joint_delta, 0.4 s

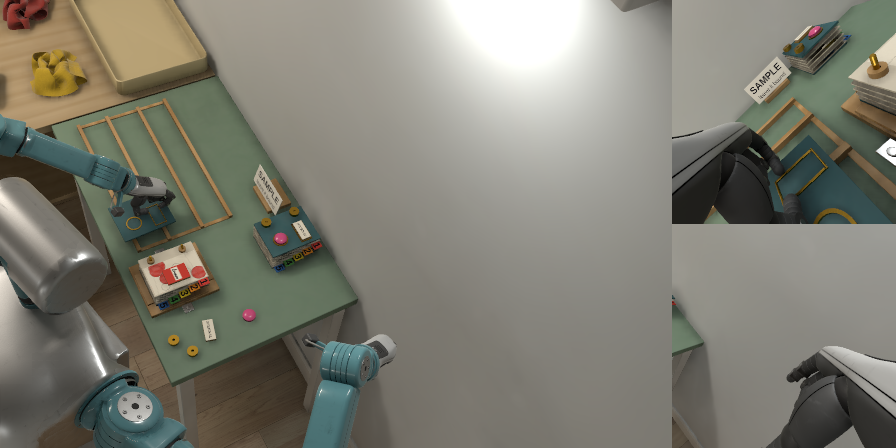R joints 74 83 -51 115 -107 77 -144, 468 -413 334, 0 0 -100, 100 -9 0, 72, tips 15 -12 123, 16 106 124, 6 44 74. L joints 77 62 -108 98 38 -28 55, 496 316 35, 0 0 -100, -96 27 0, 15, tips 17 -25 107, 17 -66 108, 7 -44 64. Torso joints 331. Base. Camera -103 -664 1665, 47 33 -82, 70 -70 12

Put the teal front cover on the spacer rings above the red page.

R498500499500499498500499t500500500i500500500m500500500 L555492517638492356564486t499495497i501509496m500499499 T501 B500500500
